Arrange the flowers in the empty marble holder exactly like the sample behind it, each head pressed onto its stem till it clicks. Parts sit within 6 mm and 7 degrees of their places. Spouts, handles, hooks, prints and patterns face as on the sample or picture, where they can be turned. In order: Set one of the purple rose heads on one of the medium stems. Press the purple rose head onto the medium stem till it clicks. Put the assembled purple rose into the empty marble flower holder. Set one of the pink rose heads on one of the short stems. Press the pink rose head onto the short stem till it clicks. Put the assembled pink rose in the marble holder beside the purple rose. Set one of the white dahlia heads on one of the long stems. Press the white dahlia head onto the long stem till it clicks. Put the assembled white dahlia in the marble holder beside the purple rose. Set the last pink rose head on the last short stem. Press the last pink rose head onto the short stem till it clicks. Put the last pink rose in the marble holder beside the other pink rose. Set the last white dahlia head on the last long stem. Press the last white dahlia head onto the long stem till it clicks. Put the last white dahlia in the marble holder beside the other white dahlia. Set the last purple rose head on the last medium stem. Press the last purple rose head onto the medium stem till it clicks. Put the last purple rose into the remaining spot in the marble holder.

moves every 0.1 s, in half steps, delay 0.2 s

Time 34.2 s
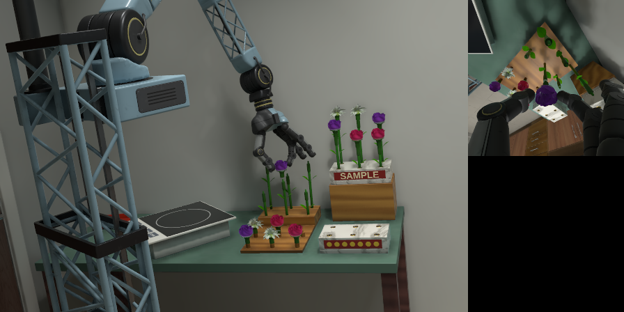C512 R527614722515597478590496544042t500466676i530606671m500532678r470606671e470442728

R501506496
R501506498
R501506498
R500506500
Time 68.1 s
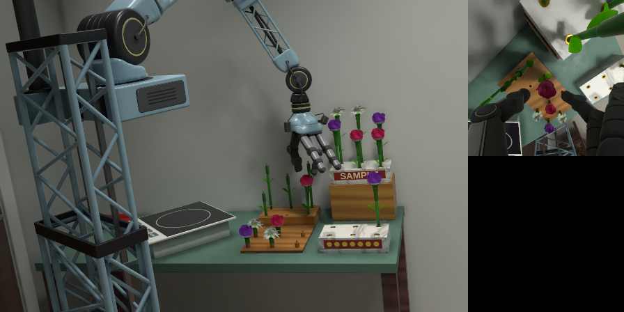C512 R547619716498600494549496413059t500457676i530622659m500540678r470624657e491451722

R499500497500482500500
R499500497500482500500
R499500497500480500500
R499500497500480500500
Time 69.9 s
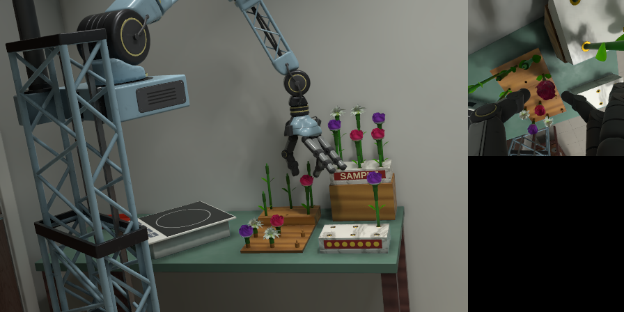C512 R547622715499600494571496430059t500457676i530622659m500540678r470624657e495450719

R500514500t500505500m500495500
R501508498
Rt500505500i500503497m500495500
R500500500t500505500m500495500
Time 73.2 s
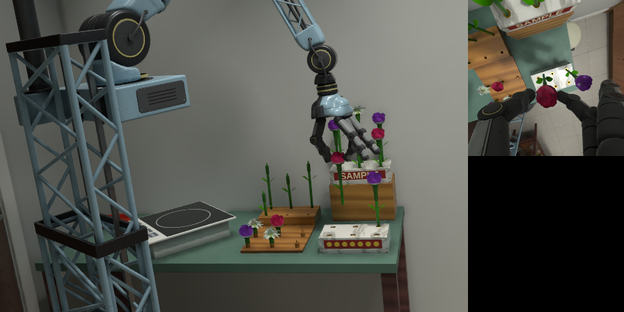C512 R569603674505600493579492440038t500468676i530608670m500529678r470600674e510434693

R553524409499494497500e556524438
R543536422501494498500e555532442
R529542447e546534454
R516542470500498500500
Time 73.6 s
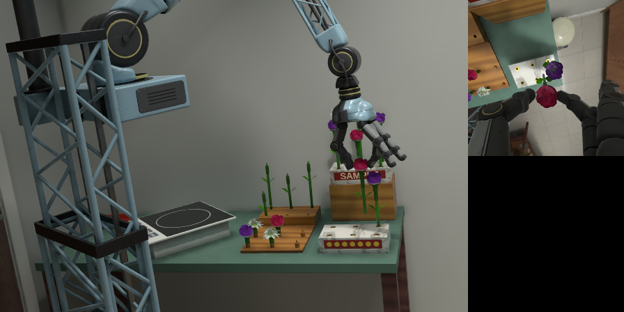C512 R580606654505600492583491444038t500468676i530608670m500529678r470600674e523437678

R506532490
R501520498
R499508502
R500502500
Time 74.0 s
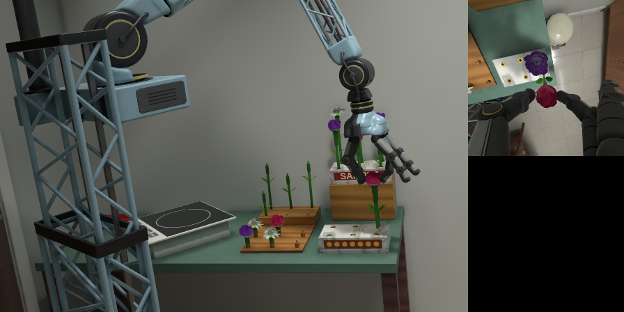C512 R585614646505600493584492446038t500468676i530608670m500529678r470600674e531444672

hold
hold
R496500499510498497500e512484453
R494500498517498494500e521474414
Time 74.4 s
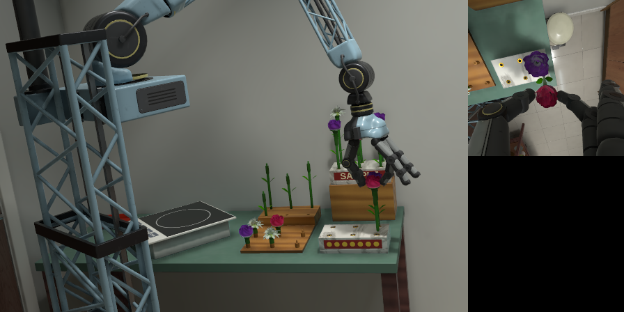C512 R585616647506600493584491446038t500468676i530608670m500529678r470600674e531445672

R497500492
R498502495507500498500
R498508506e509502476
R499512502e508506484
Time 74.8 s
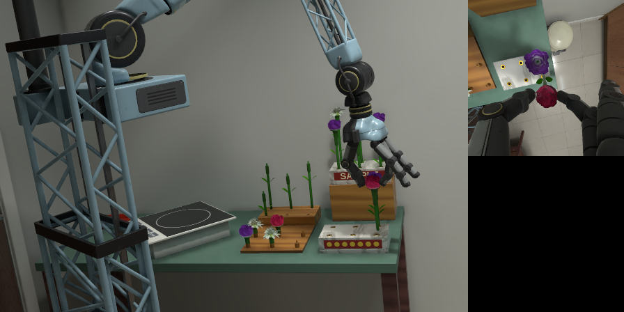C512 R584616646508600500584493446038t500468676i530608670m500529678r470600674e534441661

R501514498e507512492
R501516498e509512495
R499512502e508512497
R499510502e505506498
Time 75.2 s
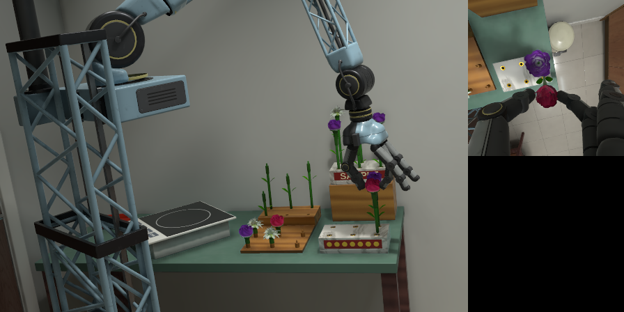C512 R584618646508600501584494446038t500468676i530608670m500529678r470600674e535443658

Re503504497
hold
hold
R499498502
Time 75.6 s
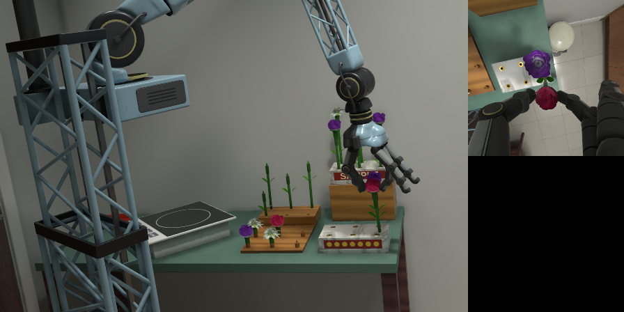C512 R584620646508600501584494446036t500469676i530608670m500528678r470600674e536444657

R500494500
R500490500t500504499m500495499
R500488500t500502499i500505497m500497499r500504498
R499492502497498503500i500506495r500506496
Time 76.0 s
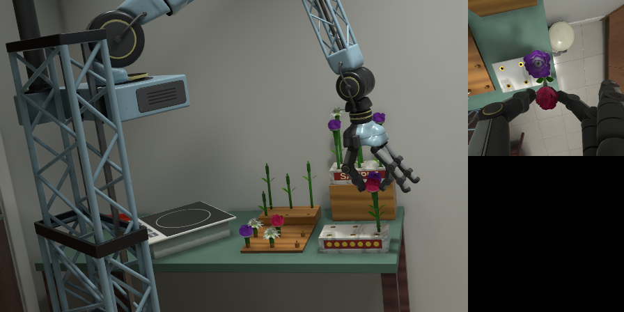C512 R584619646508600501584494446036t500469676i530608670m500528678r470600674e536444657

R500498500493496506500i500506495r500507496
R499500502491494507500i500504497r500506496
R500500500491492507500i500498501r500505497
R500498500491494507500
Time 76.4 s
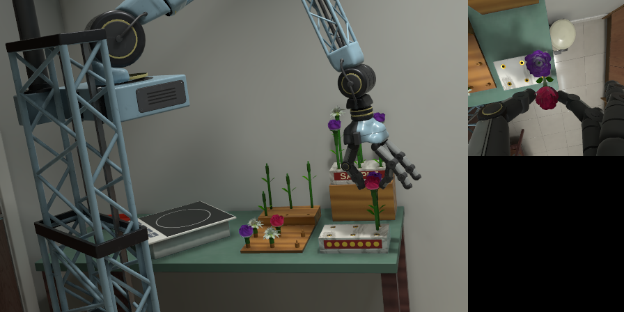C512 R584618646506600499585495448036t500468676i530613666m500528678r470606671e535444662

R501500498491494507500i500497502
R500500500493496506500
hold
R500500500497500501500
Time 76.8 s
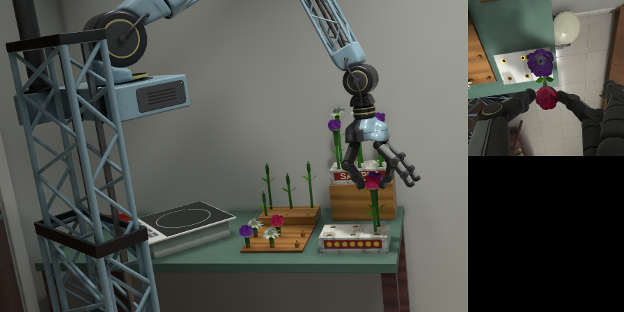C512 R584618646501600493588496452036t500468676i530611668m500528678r470610668e533447672

hold
hold
hold
hold
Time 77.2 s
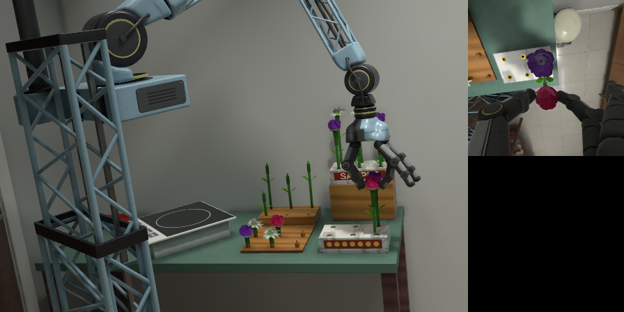C512 R584618646500600491588496452036t500468676i530611667m500528678r470610668e532449675

hold
hold
R497496492
R492492486
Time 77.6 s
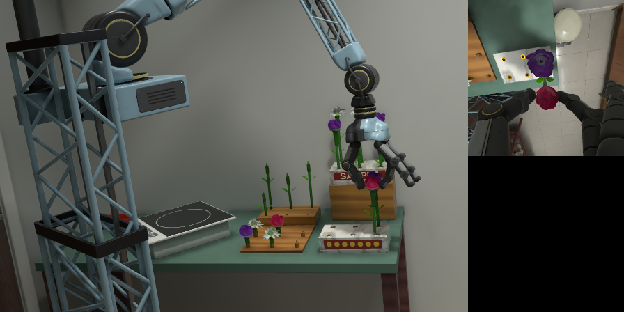C512 R584618646500600491588496452036t500468676i530611667m500528678r470610668e532449676

R493492484
R494494489
hold
hold
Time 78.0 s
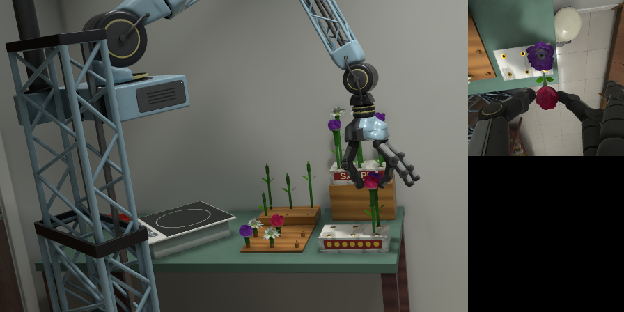C512 R583617644500600491588496453036t500468676i530611667m500528678r470610668e532447674

R500500500
hold
hold
hold
R499500504501494496500
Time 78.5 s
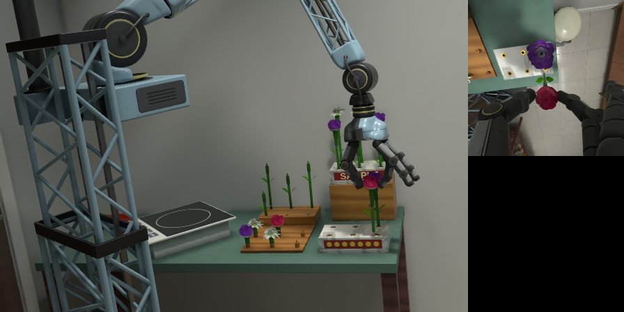C512 R583616644500600491588496452036t500468676i530611667m500528678r470610668e532447673

R499500508501490492500
R503500510500492494500
R506500511
R507502509
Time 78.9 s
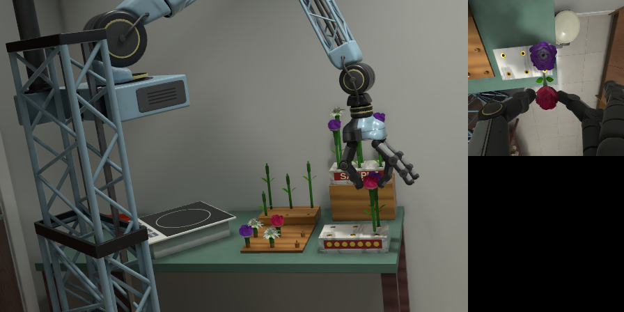C512 R583616644503600492590493456036t500468676i530611667m500528678r470610668e532445672

R505502504
R502504501
R500504500
R499508502
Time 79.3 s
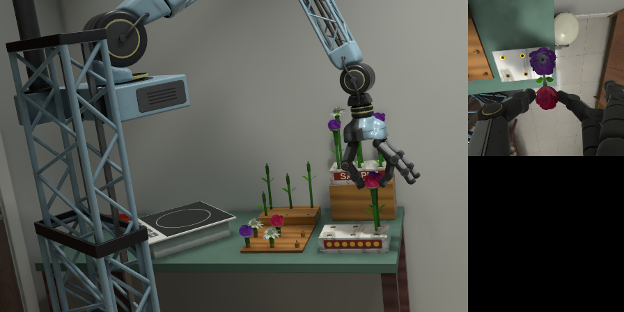C512 R584617646504600492590493457036t500468676i530611667m500528678r470610668e532446672

R500510500
R500514500
R500514500
R500512500
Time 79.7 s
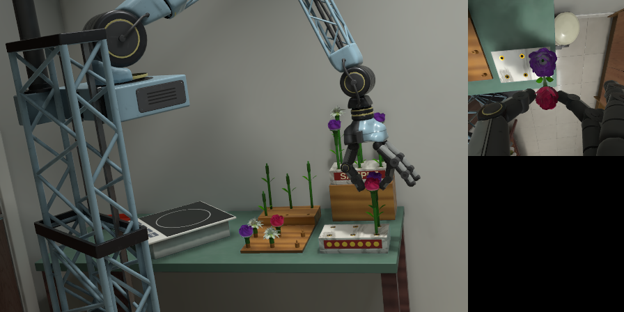C512 R584619646504600492590493457036t500468676i530611667m500528678r470610668e532447672

R500508500
hold
hold
hold
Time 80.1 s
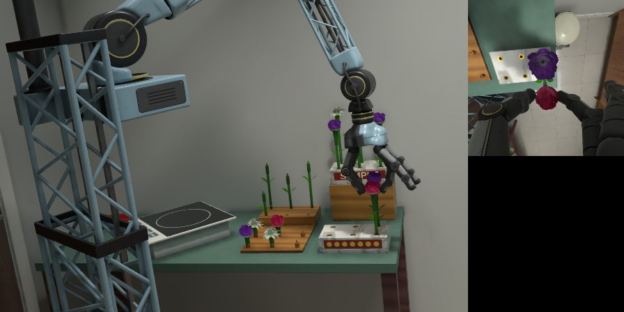C512 R584621646504600492590493457036t500468676i530611667m500528678r470610668e534449672

hold
R498508499
R498516499
R501522498
R502524501
R499524502
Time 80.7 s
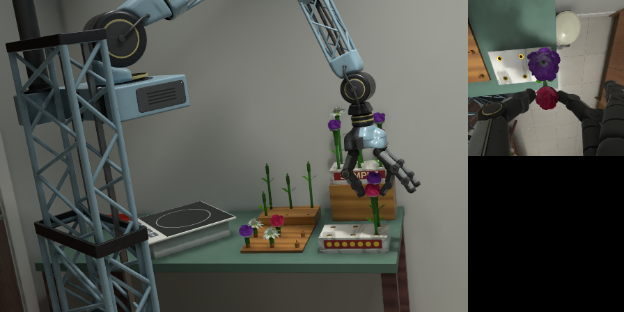C512 R584623646504600492590493457036t500468676i530611667m500528678r470610668e534450672

R499520502
R500512500
R500506500
hold
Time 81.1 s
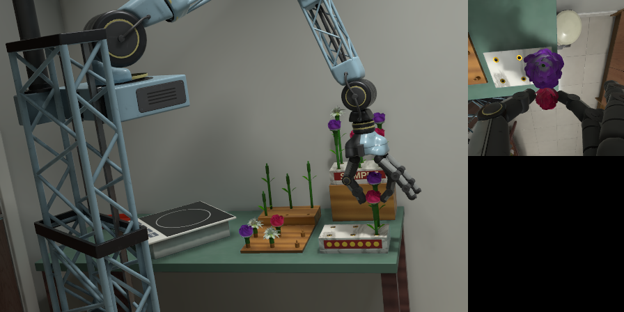C512 R584628646504600492590493457036t500468676i530611667m500528678r470610668e536454671

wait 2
Rt500501500m500498500
Rt500501500m500499500
Rt500499500m500501500
Rt500499500
Rt500498500m500501500
Rt500498500m500502500
Rt500495500m500505500
